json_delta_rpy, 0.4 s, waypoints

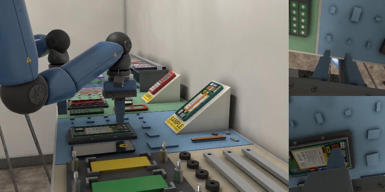R 357 20 33, 0 0 -100, 100 2 0, 0. L 187 162 39, 0 0 -100, 1 -100 0, 30. Base. Camera 223 -891 314, 22 95 -22, 97 -23 0

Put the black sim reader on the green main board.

{"right": {"position": {"x": 35.4, "y": -48.4, "z": 6.4}, "rotation": {"roll": 0.0, "pitch": 0.0, "yaw": -0.1}, "grip": 0.46}, "left": {"position": {"x": -0.5, "y": -0.1, "z": 0.1}}, "base": {"forward": -0.2, "left": 0.1, "turn_left": 0.0}}
